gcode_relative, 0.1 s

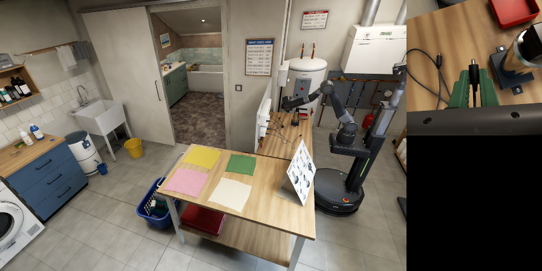R 608 -182 159, -13 -58 -81, -97 23 0, 13. Base. Camera 601 1948 1252, 37 -74 -56, -92 -39 -9

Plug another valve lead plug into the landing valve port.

G91 G1 X-10.1 Y22.4 Z10.4 A0.0 B0.2 C5.8 S0.0
